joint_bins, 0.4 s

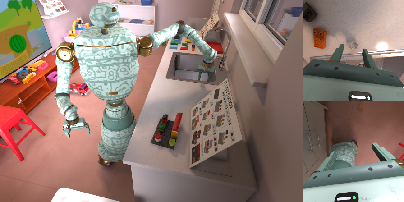R joints 10 21 -15 117 141 150 143, 362 -241 335, 0 0 -100, 0 -100 0, 110. L joints 68 123 -90 97 125 -76 -52, 152 673 489, 1 0 -100, -70 -72 0, 57. Torso joints 346. Base. Camera 1136 41 1196, -75 17 -64, 22 98 1

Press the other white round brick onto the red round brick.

128 128 128 128 128 128 128 255 117 123 125 125 129 143 170 119 128 128 128 128
